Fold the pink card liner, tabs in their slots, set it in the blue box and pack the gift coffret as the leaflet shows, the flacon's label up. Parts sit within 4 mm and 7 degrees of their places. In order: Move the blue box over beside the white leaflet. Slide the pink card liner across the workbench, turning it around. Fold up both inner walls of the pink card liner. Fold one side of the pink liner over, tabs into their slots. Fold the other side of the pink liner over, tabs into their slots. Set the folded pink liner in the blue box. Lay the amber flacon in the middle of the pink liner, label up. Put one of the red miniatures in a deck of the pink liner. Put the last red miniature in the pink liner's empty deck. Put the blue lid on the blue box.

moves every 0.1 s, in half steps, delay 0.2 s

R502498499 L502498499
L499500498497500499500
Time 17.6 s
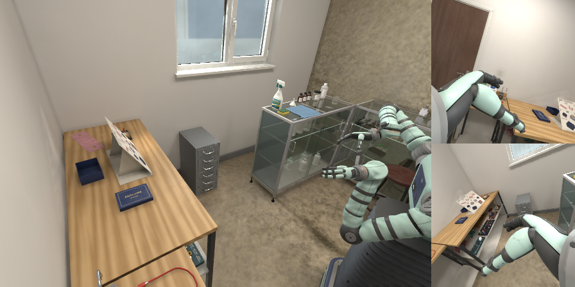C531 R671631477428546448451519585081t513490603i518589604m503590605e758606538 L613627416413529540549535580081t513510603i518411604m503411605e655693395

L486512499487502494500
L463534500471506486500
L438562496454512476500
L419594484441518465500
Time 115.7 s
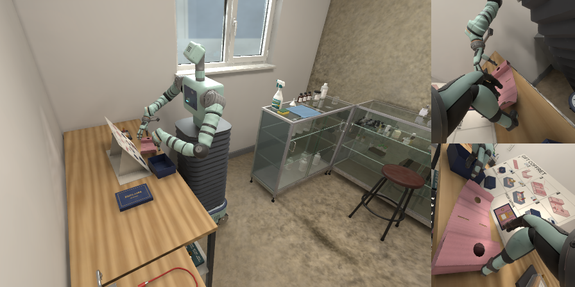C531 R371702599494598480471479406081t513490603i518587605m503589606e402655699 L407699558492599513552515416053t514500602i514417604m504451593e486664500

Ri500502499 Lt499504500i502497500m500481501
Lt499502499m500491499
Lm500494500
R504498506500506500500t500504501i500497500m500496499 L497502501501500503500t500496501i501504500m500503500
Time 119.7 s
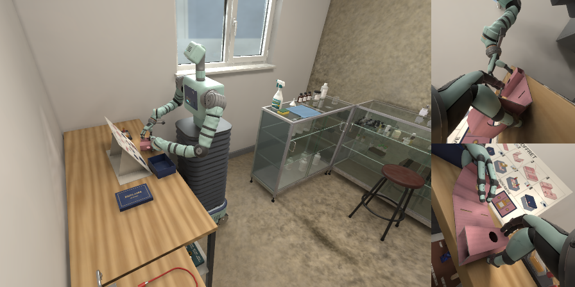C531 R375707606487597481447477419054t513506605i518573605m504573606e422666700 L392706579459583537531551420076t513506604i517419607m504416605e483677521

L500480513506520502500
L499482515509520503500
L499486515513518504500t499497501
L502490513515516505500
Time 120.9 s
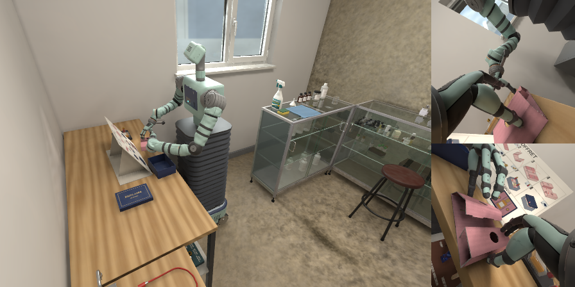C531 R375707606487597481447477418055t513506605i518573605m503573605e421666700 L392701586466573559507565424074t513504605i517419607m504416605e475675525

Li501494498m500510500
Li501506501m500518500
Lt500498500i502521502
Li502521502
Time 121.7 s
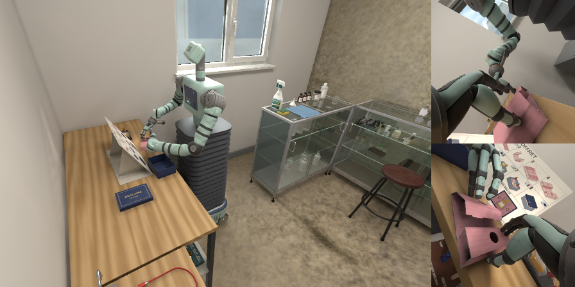C531 R375707606487597481447477419055t513506605i518573605m503573605e421666700 L392701586466573559508565424050t512502604i519446608m504434605e475675525

Li500501500
Li501497501
hold
Li500499500
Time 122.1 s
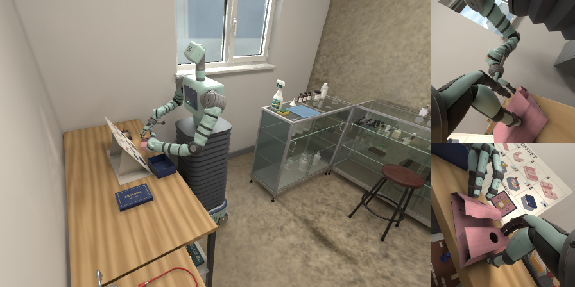C531 R375707606487597481447477419054t513506605i518573605m504573605e421666700 L392701586466573559508565424047t512502604i518452607m504434605e475675525

hold
Li499502499
Rm500500501 Li500503498
L499498497i500504498
L497498497i500505497
Li499507496
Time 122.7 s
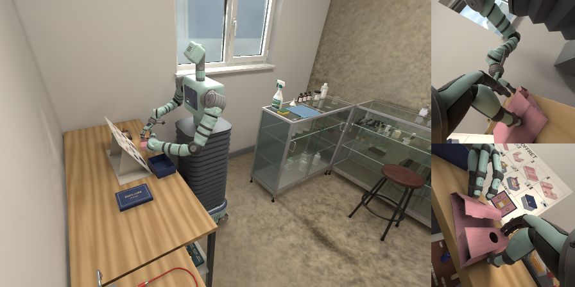C531 R375707606487597481447477419055t513506605i518573605m503573605e421666700 L392701586466573559508565424046t512502604i518454606m504434605e475675525

Li499506496
Li499506496
Li499505496
Li500505496
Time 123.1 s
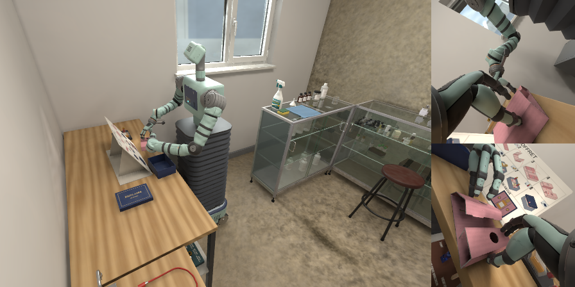C531 R375707606487597481447477418055t513506605i518573605m503573605e421666700 L392701585466573559508565424042t513502605i517461601m504434605e475675525

L501500498i500504496
Rm501500502 L501502498489494496500i500503496
L502504501473488491500i499503496
L502504501472488491500i500502496
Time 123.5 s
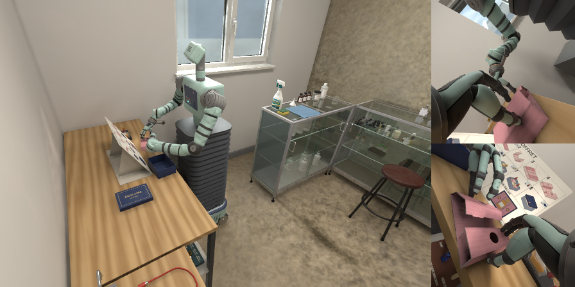C531 R375707606487597481447477418055t513506605i518573605m503573605e421666700 L392701585466574558508564423038t513501605i517467596m504434605e475675524

L500504500475490492500i500502495
L498504499477494488500i500502495
L496506499475496486500i500502495
L494508498477496482500i500502495
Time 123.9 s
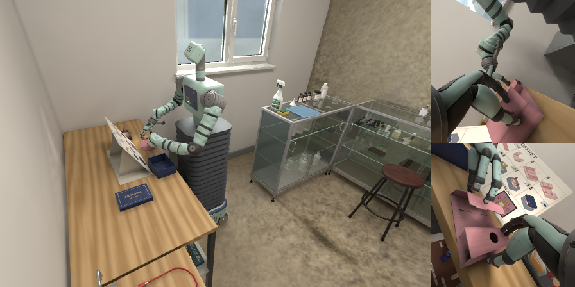C531 R375707606487597481447477418055t513506605i518573605m503573605e421666700 L392703585468587538519546413036t512501605i517470590m504434605e473672519

L494506500477496480500
Rm501499501 L496506501478496478500m499502500e461478502
L496508499480496479500m499502499
L496508499479498480500m499503499
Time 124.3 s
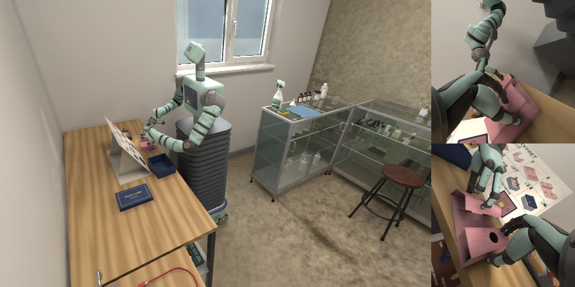C531 R375707606487597481447477419055t513506605i518573605m504573605e421666700 L391705585480596521527526407035t512501605i517473585m504434605e465666517

L497506497480498483500m500503499
Rm500499501 L497508497484498484500m501503499
L498506499486500485500m501503500
L498506499490496491500
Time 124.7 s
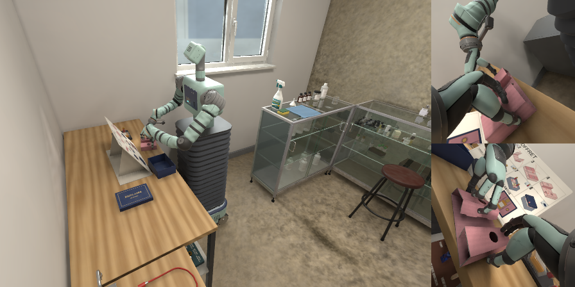C531 R375707606487597481447477419055t513506605i518573605m504573605e421666700 L391707584494600506531507405035t512501605i517473585m503435605e457662519

L499506497497490497500m501501501
L501504496500482500500
L501502496500476500500m500499502
L499502496500476500500m499498501
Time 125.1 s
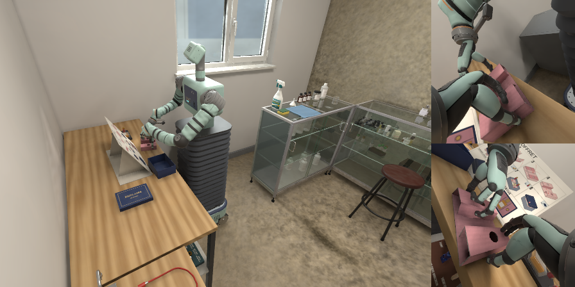C531 R375707606487597481447477418055t513506605i518573605m504573605e421666700 L391709584500600500537500407034t512501605i517473585m504436605e456661520

L499502496500480500500m497498501
L499502496500482500500m497500499
L499500496500484500500m497503498
L500500494500486500500m498506496
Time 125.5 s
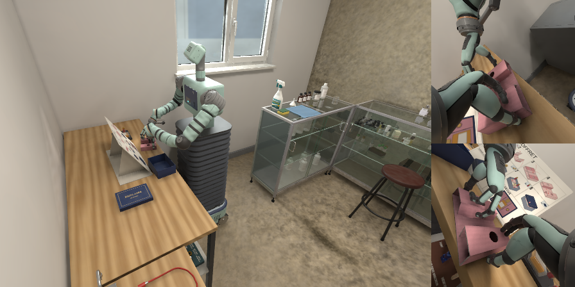C531 R375707606487597481447477418055t513506605i518573605m503573605e421666700 L391710584500600500552500414036t512501605i517473585m503432607e459663519

L499498496500486500500m499505497
L499498497500488500500t501499500
L499500497500488500500t501498500i499499500m500502499
Rm500498502 L499498496500488500500
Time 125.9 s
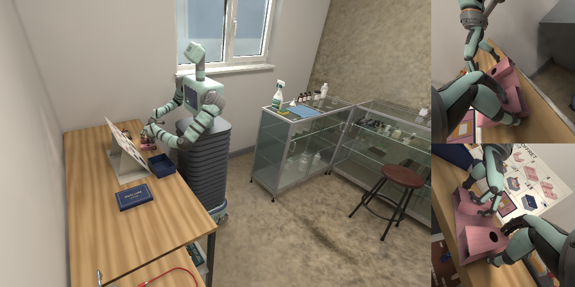C531 R375707606487597481447477418055t513506605i518573605m503573605e421666700 L390710583500600500561500421035t511502604i517473584m501435604e460664519

L501498496500488500500
hold
hold
L499500497500498500500
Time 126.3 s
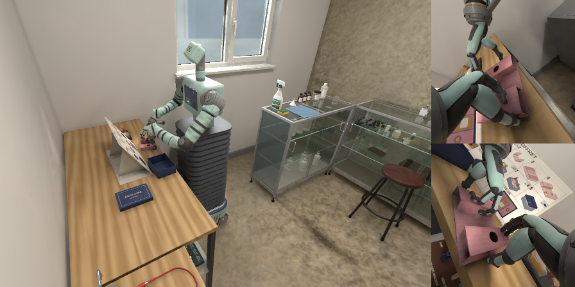C531 R375707606487597481447477418054t513506605i518573605m503573605e421666700 L390710583500600501567500426036t511502604i515473583m501434603e462665519

hold
Rm500498501 L501498496
L501498496500496500500
L501498496500494500500
L501498496
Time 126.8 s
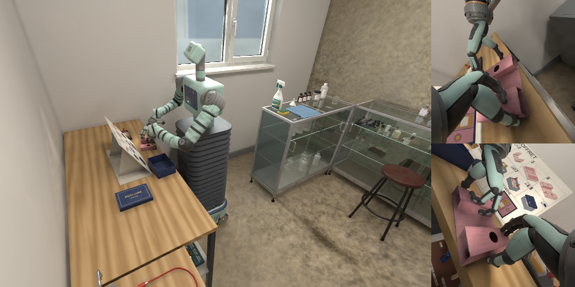C531 R375707606487597481447477418054t513506605i518573605m503573606e421666700 L391710583500600500568500426035t511502604i515473583m501434603e462665519

L499498496500496500500
Rm501498501 L499498496500494500500
hold
L501500496
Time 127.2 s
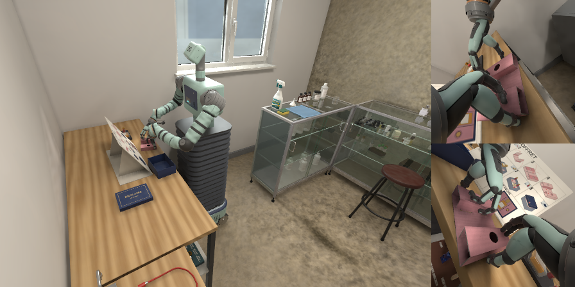C531 R375707606487597481447477418054t513506605i518573605m503573605e421666700 L391710582500600501570500429035t511501604i515473583m501434603e463666519

hold
L501500498
hold
hold
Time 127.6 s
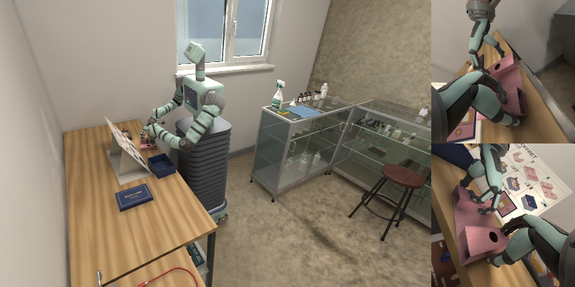C531 R375707606487597481447477418055t513506605i518573605m504573605e421666700 L391710582500600501571500429036t511501604i515473583m501434603e463666519

hold
Rm500498501 L499498497500508500500
L498496499500520500500
L497490501499528502500
Rm500497501 L497480501500530500500i501500501
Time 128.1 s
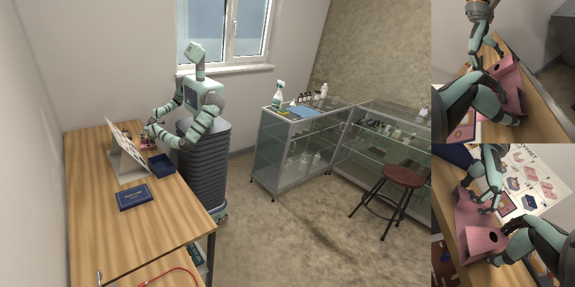C531 R375707606487597481447477418055t513506605i518573605m504573605e421666700 L391710582500600500565500424035t512502604i515473584m501435603e461665518

L500454500500520500500
R502504501 L500428500
R502496501 L502440501
R502494501 L502474501
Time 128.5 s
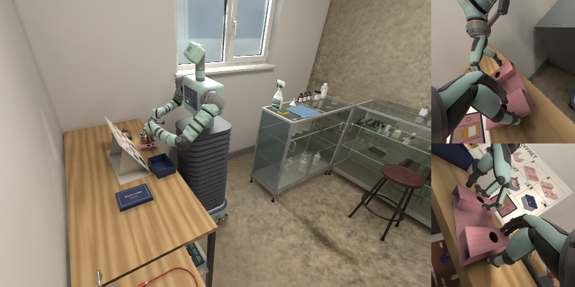C531 R375707606487597481447477418054t513506605i518573605m503573605e421666700 L390700582499600500553500415033t512500604i516473585m501436603e457659515

Rm500498500 L501492498
L503496499
Rm500499499
R503492499 L504492499
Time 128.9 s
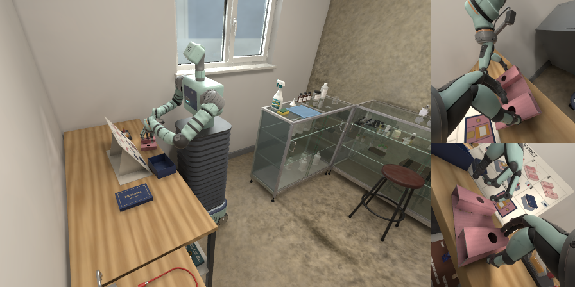C531 R375707606488598482447479418054t513506605i518573605m504572606e421665700 L390697582500600500553500415033t512500604i516473585m501436603e456657514

R504476499 L504480501
R504462499m500502500 L504472501
R503456499 L504480499
R503460499
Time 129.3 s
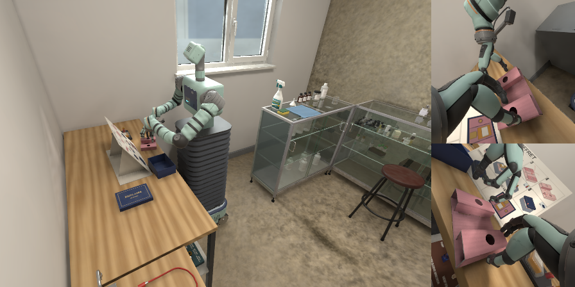C531 R375702606489598482447479418054t513506605i518573605m504571605e419664701 L390694582500600500553500415033t512500604i516473585m501436603e455656513

R503476499
hold
hold
hold
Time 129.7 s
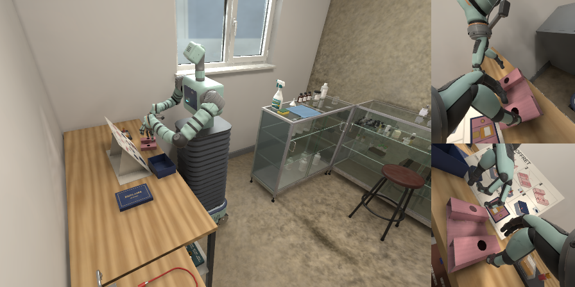C531 R375697606489598482447479418054t513506605i518573605m504573605e417663702 L390693582500600500553500415033t512500604i516473585m501436603e455655513

hold
hold
L504496499
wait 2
R504498493504490499500 L518490483502498501500
R509498486506478500500 L535482463503496503500
R511500478507466498500 L553474442504494506500
R513500473509458499500 L566466427506492506500
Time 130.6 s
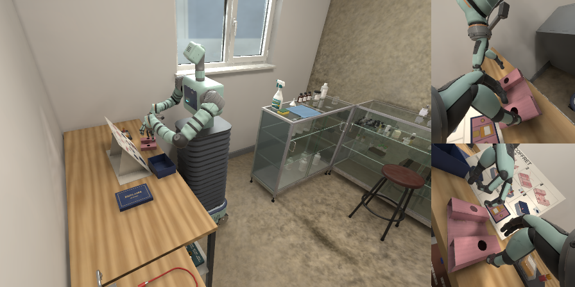C531 R376698605490598484451481415054t513506605i518573605m504573605e413661701 L393692580499600501554501416033t512500604i516473585m501436603e459656508

R514500471511456499500 L571464420509490505500e592494432
R513500473511454497500 L574464417509490505500e604488435
R513498473511452497500 L576462416508490507500e611478440
R513498473511454497500 L576462416506490506500e615466445
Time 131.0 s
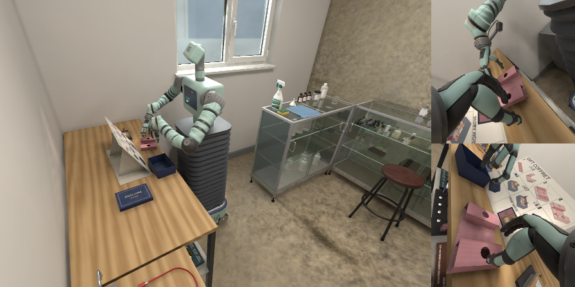C531 R378699599495599489480488403054t513506605i518573605m504573605e397653697 L407685564494600506560509420033t512500604i516473585m501436603e479654493

R515500473511456497500 L578462416507490504500e621456454
R513500475511458497500 L576462416509490505500
R511500480509468499500 L576462418509490505500
R509498486504478499500 L576462418508490507500
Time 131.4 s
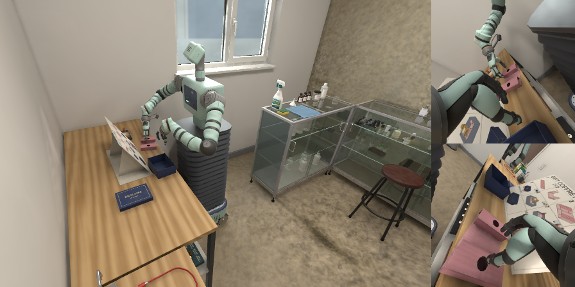C531 R381699593499600497515497401054t513506605i518573605m504573605e385648688 L423677545488599511565516426033t512500604i516473585m501436603e507644483

R504498493503488499500 L576462418508490507500e626412502
L576462418508490507500e618410518
L574462415508490507500e608414531
L572462416506490506500e597436543
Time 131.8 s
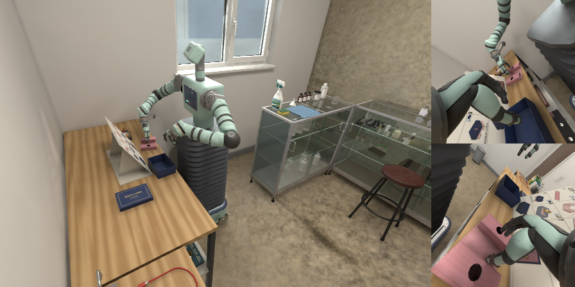C531 R382699591500600500529500404054t513506605i518573605m504573605e383648684 L440668527481597516569524432033t512500604i516473585m501436603e535625483

R501498503 L568464423507490504500e585474549
L561468430507492504500e568502548
L550474443504494506500e548508539
L537480459503494503500
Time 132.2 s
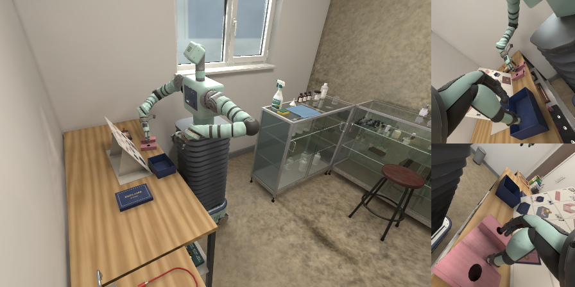C531 R382699591500600500529500404054t513506605i518573605m504573605e383648684 L455661510476595520573531439033t512500604i516473585m501436603e554618493

L520488479
hold
L500498500500500500500
hold
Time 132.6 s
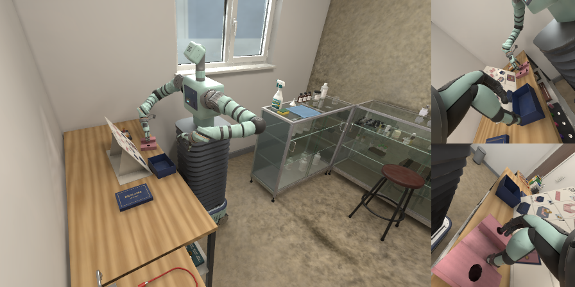C531 R382699591500600500529500404054t513506605i518573605m504573605e383648684 L461658502473594521574534442033t512500604i516473585m501436603e558619497

hold
hold
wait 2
R499496504 L499496504
hold
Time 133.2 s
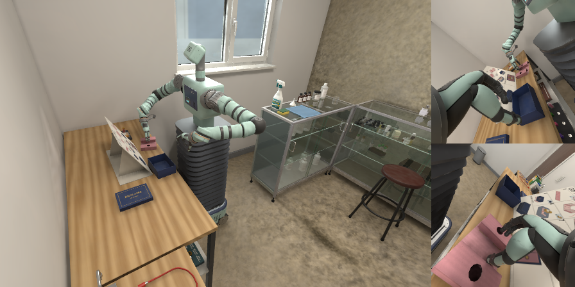C531 R382699591500600500529500404054t513506605i518573605m504573605e383648684 L461658502473594521574534442033t512500604i516473585m501436603e558619497

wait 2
Ri499501501m500499500
Rt500496500i498505501m500490497
Rt500490500i497510500m500472483
Rt500486499i496513498m501467467
Rt500487499i496511498m502476465
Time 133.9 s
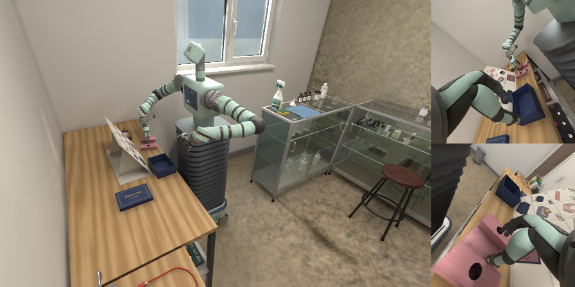C531 R382699591500600500529500404055t513504605i517576606m504567604e383648684 L461658502473594521574534442033t512500604i516473585m501436603e558619496

hold
hold
Rm500499494
hold
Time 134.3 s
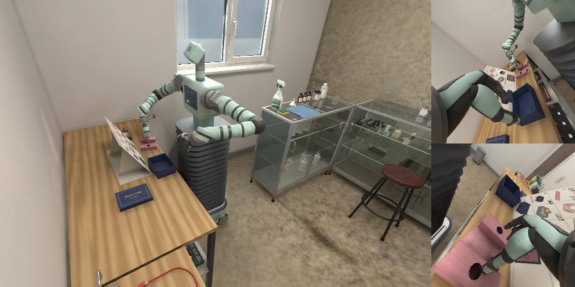C531 R382699591500600500529500404061t513490603i513589604m505537567e383648684 L461658502473594521574534442033t512500604i516473585m501436603e558619496

R501508503
R499526502e511522497
R497536501
R499536502
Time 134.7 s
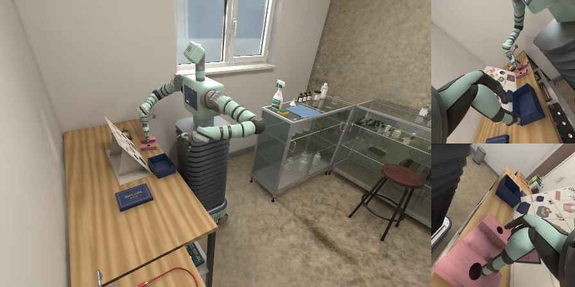C531 R382701591500600500529500404061t513490603i513589604m505536563e384650684 L461658502473594521574534442033t512500604i516473585m501436603e558619496

R501524503
R501510503
hold
hold
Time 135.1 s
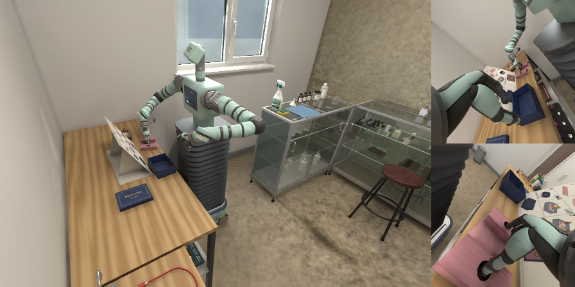C531 R382708591500600500529500404061t513490603i513589604m505536563e386653683 L461658502473594521574534442033t512500604i516473585m501436603e558619496

Rt500507501i500498501
Rt500508501i500495501
Rt500507501
Ri500498501m500500499
Rt500504501i500498501m500500498
Rm500500497
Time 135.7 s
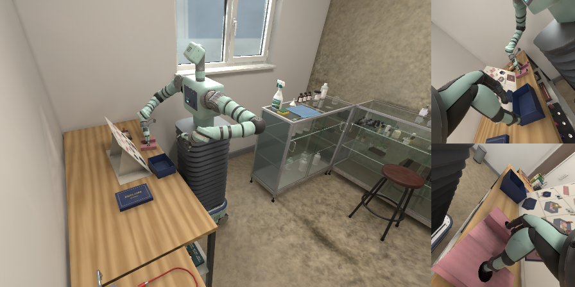C531 R382708591500600500529500404054t513495604i513587604m505536563e386653683 L461658502473594521574534442033t512500604i516473585m501436603e558619496

Rt500507501i500493502
Rm500500498
hold
hold
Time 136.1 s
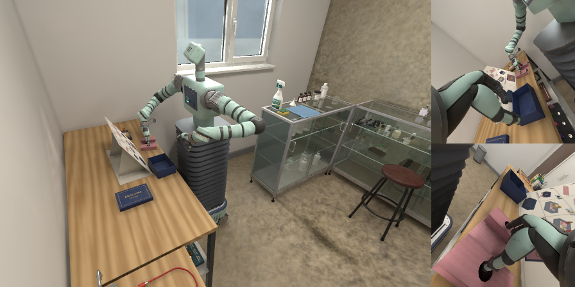C531 R382708591500600500529500404054t513495604i513587604m505536560e386653683 L461658502473594521574534442033t512500604i516473585m501436603e558619496

E501500
E515501
E544503
E577505
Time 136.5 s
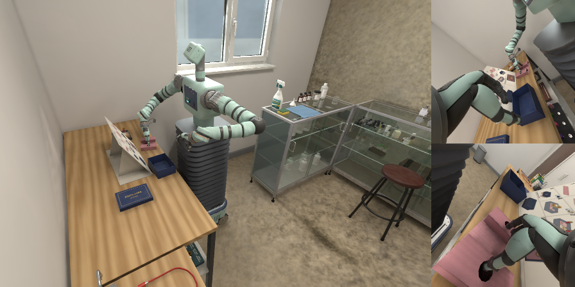C531 R382708591500600500529500404054t513496604i513587604m505536559e386653683 L461658502473594521574534442033t512500604i516473585m501436603e558619496

E604507
E617508
E612508
E589507
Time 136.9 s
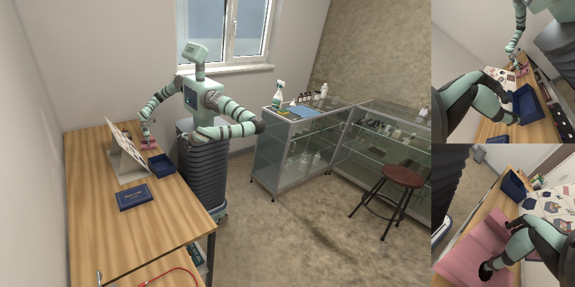C531 R382708591500600500529500404053t513496604i513587604m505536559e386653683 L461658502473594521574534442033t512500604i516473585m501436603e558619496

E555504
hold
hold
hold
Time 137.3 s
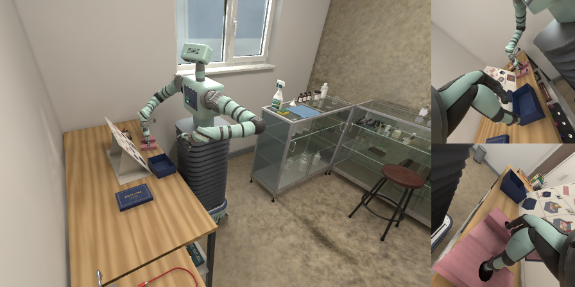C531 R382708591500600500529500404053t513496604i513587604m505536559e386653683 L461658502473594521574534442033t512500604i516473585m501436603e558619496

hold
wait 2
R501474502
R502448499
R510436485501498502500
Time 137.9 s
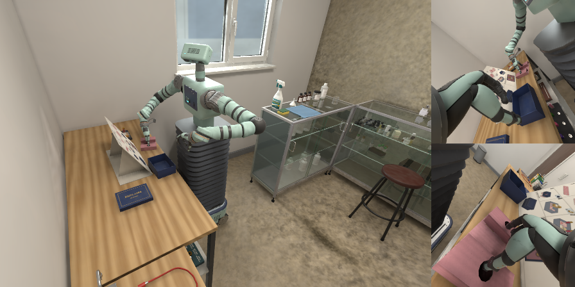C531 R382708591500600500529500404053t513496604i513587604m505536559e385652683 L461658502473594521574534442033t512500604i516473585m501436603e558619496

R521432465500494500500
R533444444500492500500
R542460429500490500500
R547468425499490498500
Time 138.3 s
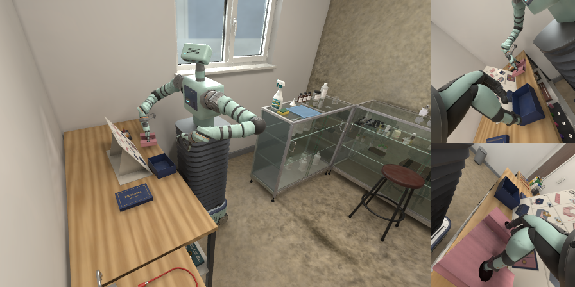C531 R385694585500600500532500405053t513496604i513587604m505536559e379648677 L461658502473594521574534442033t512500604i516473585m501436603e558619496

R546470423499490498500e488514415
R546472423500490500500
R548476424498490501500
R548482424498488501500
